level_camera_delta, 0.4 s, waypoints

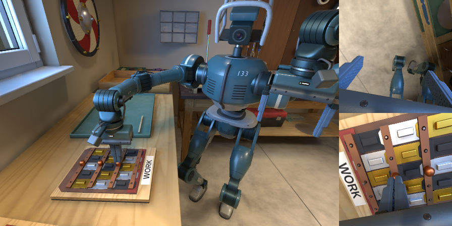R -165 394 426, 0 100 0, -100 0 0, 1. L 295 205 355, 0 100 0, -82 0 57, 110. Base. Camera 455, 1 46 89, 100 -2 0

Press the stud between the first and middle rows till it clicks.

R500506500500501499499 B500500500
